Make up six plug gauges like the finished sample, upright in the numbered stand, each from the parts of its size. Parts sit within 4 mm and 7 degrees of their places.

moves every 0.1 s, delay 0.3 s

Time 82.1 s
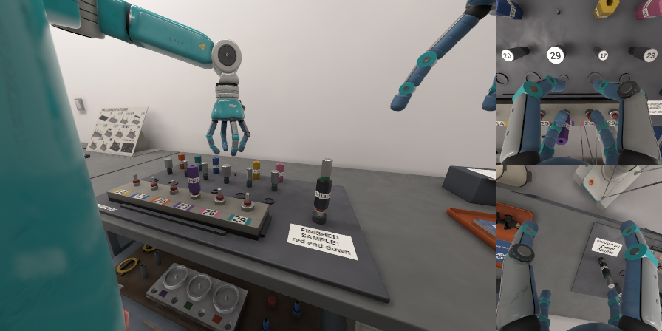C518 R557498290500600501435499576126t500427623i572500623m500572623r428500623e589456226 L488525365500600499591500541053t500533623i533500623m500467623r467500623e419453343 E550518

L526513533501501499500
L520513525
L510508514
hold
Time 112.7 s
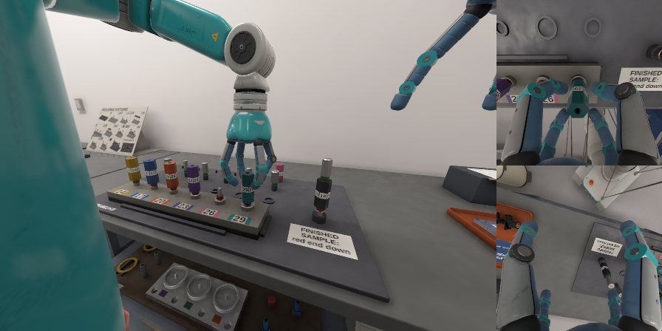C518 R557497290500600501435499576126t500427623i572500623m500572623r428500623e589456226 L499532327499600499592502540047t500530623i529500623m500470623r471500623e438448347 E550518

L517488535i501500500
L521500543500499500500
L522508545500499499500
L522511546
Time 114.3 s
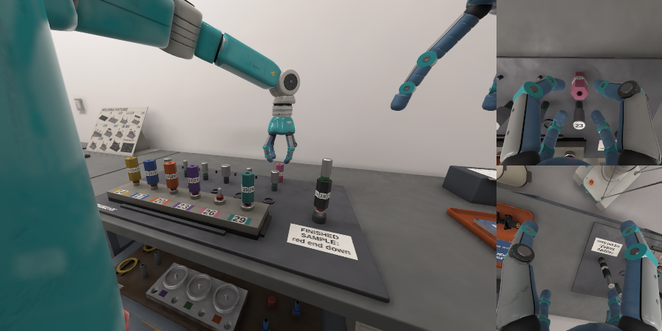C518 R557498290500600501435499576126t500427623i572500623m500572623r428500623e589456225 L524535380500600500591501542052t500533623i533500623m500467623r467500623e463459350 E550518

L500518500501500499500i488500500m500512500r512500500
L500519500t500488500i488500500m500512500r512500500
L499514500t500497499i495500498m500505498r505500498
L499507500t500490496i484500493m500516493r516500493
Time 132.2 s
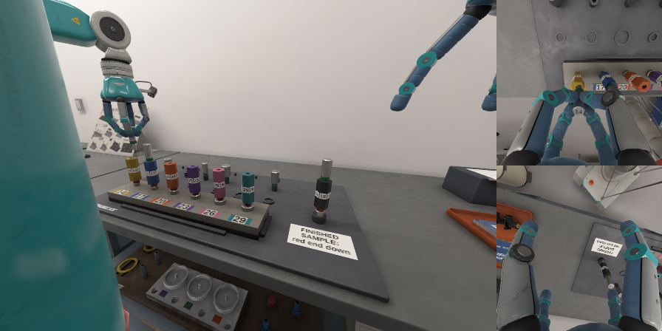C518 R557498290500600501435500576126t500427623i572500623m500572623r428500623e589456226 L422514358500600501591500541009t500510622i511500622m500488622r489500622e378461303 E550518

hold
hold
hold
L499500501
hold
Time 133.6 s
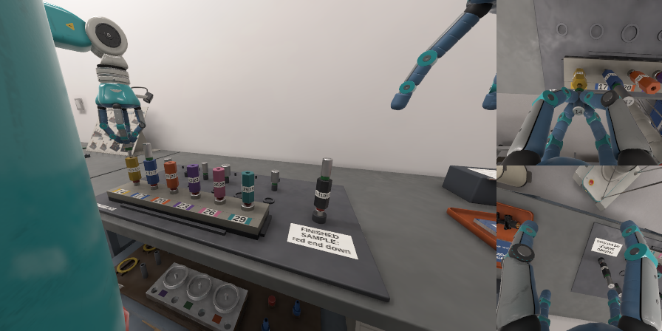C518 R557497290500600501435499576126t500427623i572500623m500572623r428500623e589456226 L421517356498600500589501546009t500510622i511500622m500488622r489500622e377462300 E550518

L499507500t500491495i488500493m500514492r513500493
L500508500t500492496i490500495m500512494r510500495
L500508499
L500505499
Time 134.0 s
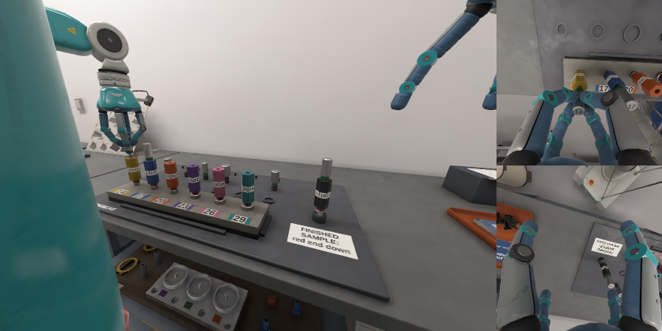C518 R557497290500600501435499576126t500427623i572500623m500572623r428500623e589456226 L421520356498600500589501546009t500510622i511500622m500488622r489500622e377462300 E550518

hold
Lt500491495i489500494m500513493r512500494
Lt500490495i487500493m500515492r513500493
Lt500492496i490500495m500512494r511500495
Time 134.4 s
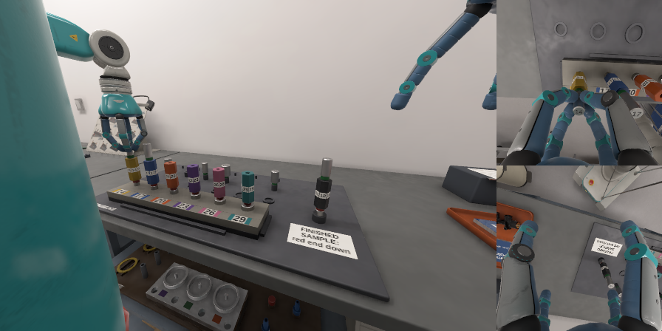C518 R557497290500600501435499576126t500427623i572500623m500572623r428500623e589456226 L421522356499600500589501546009t500511622i511500622m500488622r489500622e377461301 E550518

Lt500497498i496500498m500504498r504500498
L499499500t500501500i501500500m500499500r499500500
Lt500502500i502500500m500498500r498500500
Lt500503500i503500500m500497500r497500500
Lt500504500i504500500m500496500r496500500
Lt500513500i513500500m500488500r488500500
L500498499t500519500i519500500m500481500r481500500e499504500
L500494499i517500501
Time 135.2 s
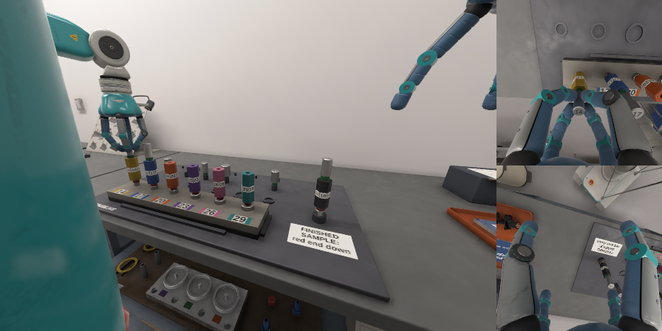C518 R557497290500600501435499576126t500427623i572500623m500572623r428500623e589456226 L421522356499600500589501546015t500513623i514500622m500486623r486500623e377461301 E550518

L500485500t500510500i511500501
L500476503
L501476517
L501483533500501500500
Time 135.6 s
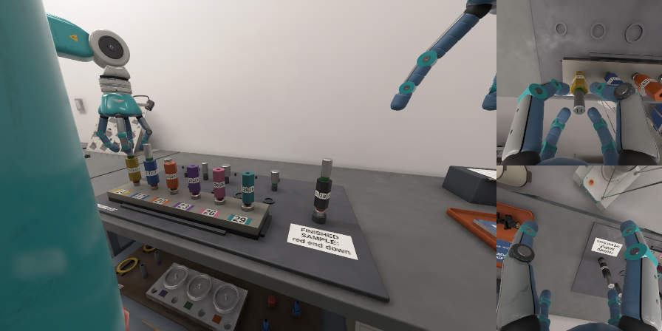C518 R557497290500600501435499576126t500427623i572500623m500572623r428500623e589456226 L421522356499600500589501546046t500530623i529500622m500471623r472500623e377463301 E550518

L502499542
L503513544500501499500e518495532
L503524543500502499500e520498532
L502529540
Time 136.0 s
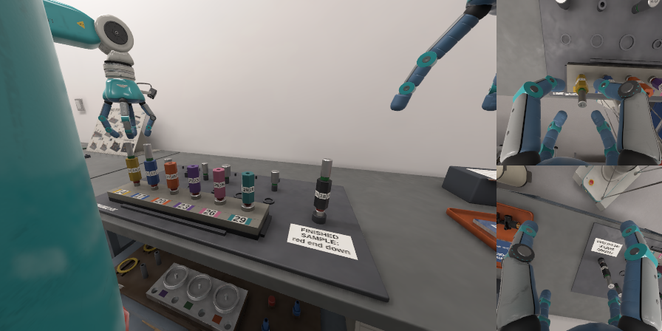C518 R557498290500600501435499576126t500427623i572500623m500572623r428500623e589456226 L421513364499600500589501545054t500534623i533500623m500466623r467500623e380460306 E550518

L502531539501501500500
L502530538
L501527533501501500500
L500521525
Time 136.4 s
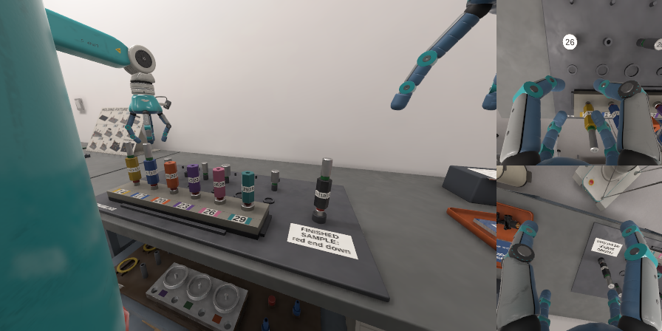C518 R557497290500600501435499576126t500427623i572500623m500572623r428500623e589456226 L423522382499600499590501543054t500534623i533500623m500466623r467500623e389458321 E550518

L500511513502501499500
hold
hold
L500499499500500500500
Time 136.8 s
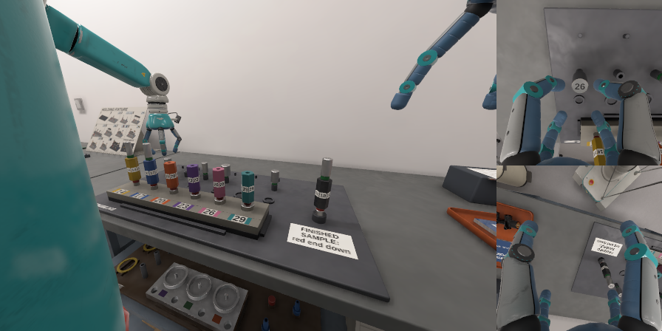C518 R557497290500600501435499576126t500427623i572500623m500572623r428500623e589456225 L423534396499600499591501542054t500534623i533500623m500466623r467500623e401456333 E550518

L500499500
hold
L499500499t500496500i496500500m500503500r503500500
L501509499t500488500i488500500m500511500r511500500
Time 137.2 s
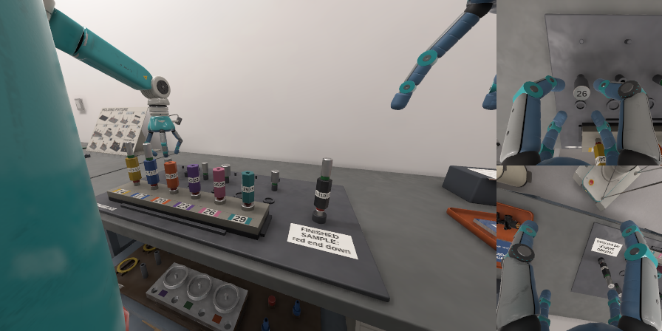C518 R557497290500600501435499576126t500427623i572500623m500572623r428500623e589456226 L423535397500600500591500541054t500534623i533500623m500466623r467500623e402456334 E550518

L503519499i488500500r511500500
L502519499t500488500i488500500m500511500r511500500
L501514499t500495500i494500500m500510500r507500500
L500507499t500495500i494500500m500504500
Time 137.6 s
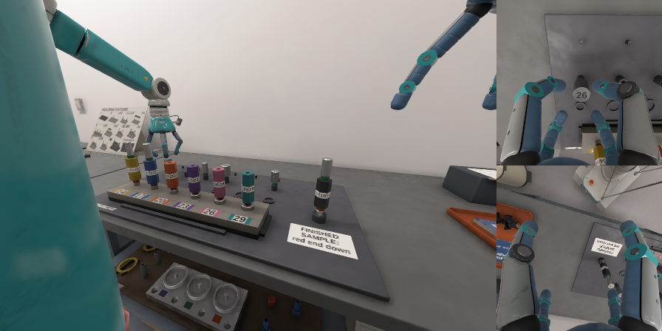C518 R557497290500600501435499576126t500427623i572500623m500572623r428500623e589456226 L424538397500600500591500541043t500527623i528500623m500471623r472500623e403457335 E550518

Lm500505500r505500500
Lt500497499i494500498m500504499r504500499
Lt500492496i488500494m500511495r511500495
Lt500490495i485500492m500514493r513500493
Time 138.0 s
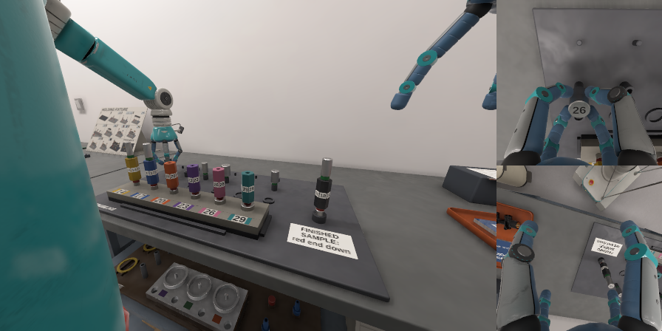C518 R557497290500600501435499576126t500427623i572500623m500572623r428500623e589456226 L424544397500600500591500541026t500519623i519500624m500480623r480500623e405457336 E550518

Lt500492496i488500494m500511494r511500494
Lr510500495
L500497499m500511495r511500495
Li487500494m500512495
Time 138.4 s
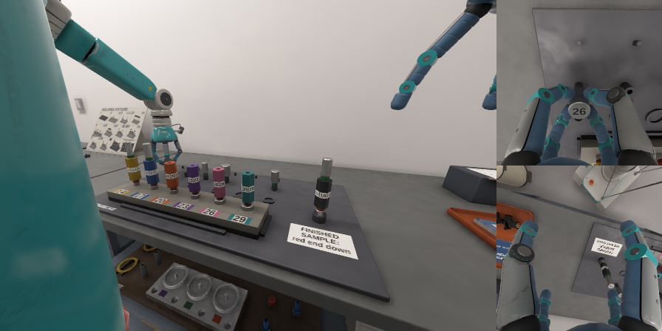C518 R557497290500600501435499576126t500427623i572500623m500572623r428500623e589456226 L424544397500600500591500541022t500517622i517500623m500482623r482500622e405457336 E550518

Lt500492496m500512494r512500494
hold
hold
L500491499
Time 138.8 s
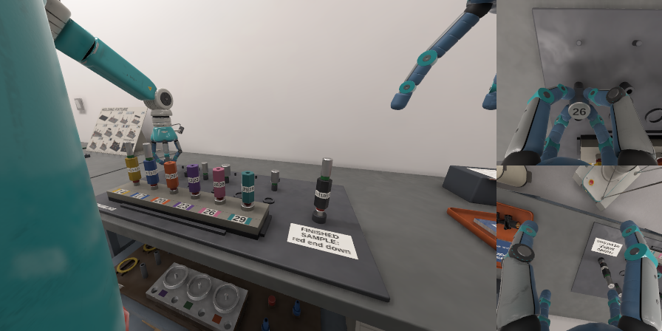C518 R557497290500600501435499576126t500427623i572500623m500572623r428500623e589456226 L424544397500600500591500541021t500517622i517500623m500482622r482500622e405457336 E550518

L500483499
L501478497
L505476492i487500493m500513494
L516476481t500491496i486500493r513500494
L526479470499500500500t500489495i484500491m500516492r515500492
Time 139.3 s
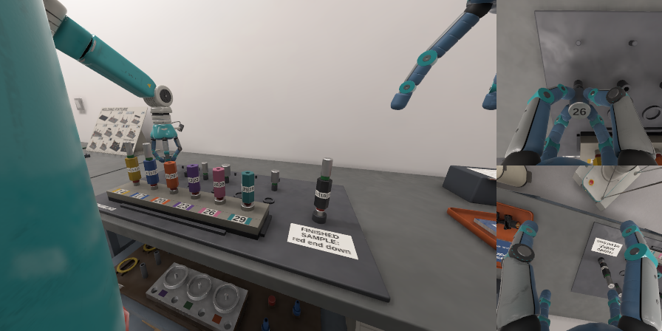C518 R557497290500600501435499576126t500427623i572500623m500572623r428500623e589456226 L424540397500600500591500541021t500517622i517500623m500482622r482500622e403457334 E550518

L532481463t500488494i482500490m500518491r518500491
L533483461i481500489m500519490r518500490
L533484461i481500490
L534484461i482500490m500518490
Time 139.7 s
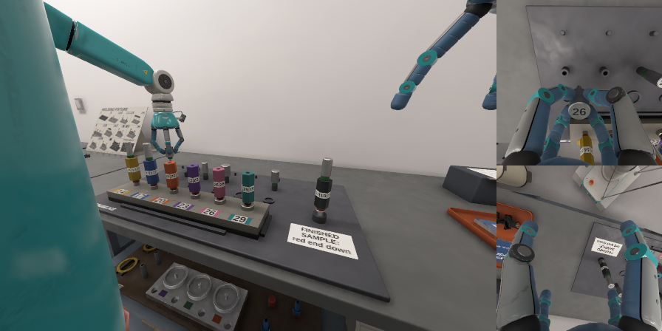C518 R557497290500600501435500576126t500427623i572500623m500572623r428500623e589456226 L431532389500600500591500541021t500516622i517500622m500482622r482500622e398456330 E550518

L534483461499500501500
L534483461
L534484461
L534484461
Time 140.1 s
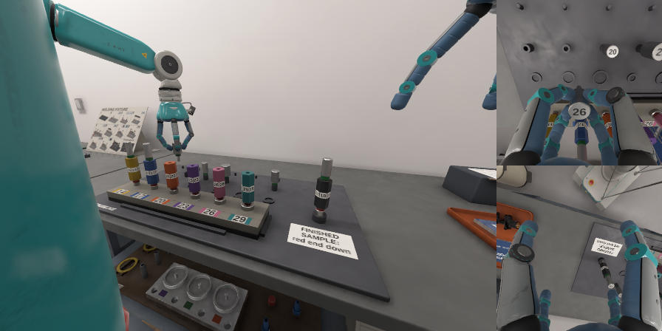C518 R557497290500600500435500576126t500427623i572500623m500572623r428500623e589456226 L446525373500600500591500541021t500516622i516500622m500482622r482500622e394455326 E550518

L535483461
L534483462
L534484461
L532487462
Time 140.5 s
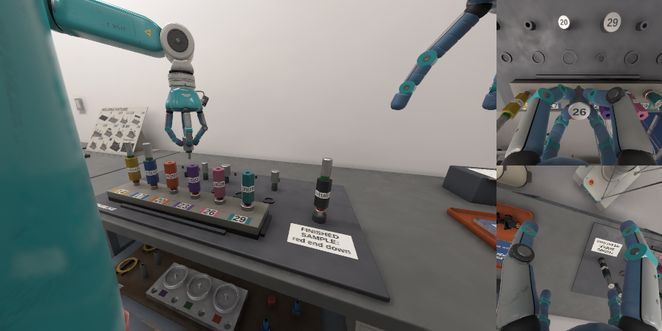C518 R557497290500600501435500576126t500427623i572500623m500572623r428500623e589456226 L462518356500600500591500541021t500516622i516500622m500482622r482500622e397454328 E550518

L528496467
L522504474500500500500e524492513
L512504485
L504500495500500500500
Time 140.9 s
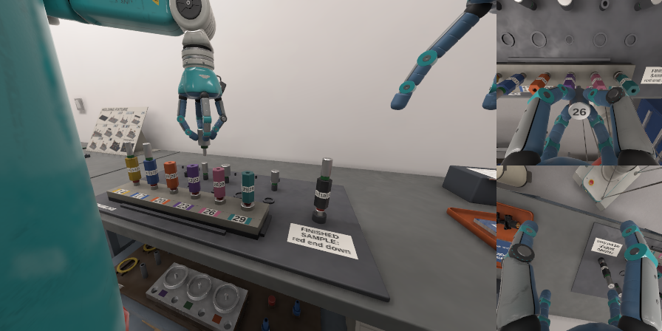C518 R557497290500600501435499576126t500427623i572500623m500572623r428500623e589456226 L478512338500600500591500541021t500516622i516500622m500482622r482500622e408451337 E550518

hold
hold
hold
hold
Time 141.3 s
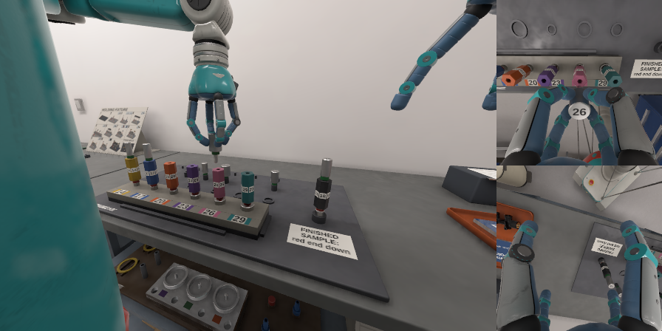C518 R557497290500600501435499576126t500427623i572500623m500572623r428500623e589456226 L483514333500600500591500541021t500516622i516500622m500482622r482500622e412450339 E550518

L501500501500499499500
L503503502500498499500
L502504502
L500504500
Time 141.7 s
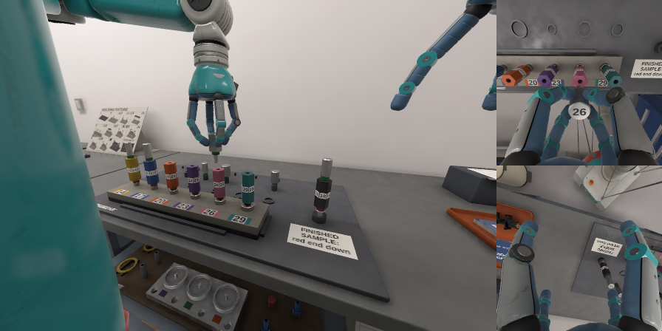C518 R557497290500600501435499576126t500427623i572500623m500572623r428500623e589456226 L483514333500600500591500542021t500516622i516500622m500482622r482500622e412450338 E550518

L499503499
L500502499
L500502500
L500502500
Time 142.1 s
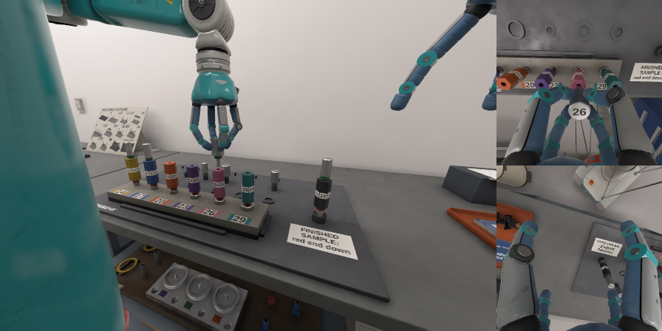C518 R557497290500600501435499576126t500427623i572500623m500572623r428500623e589456226 L484517334500600500590500543021t500516622i516500622m500482622r482500622e413450339 E550518

L499504499
L499507499
L499508499
L499508500
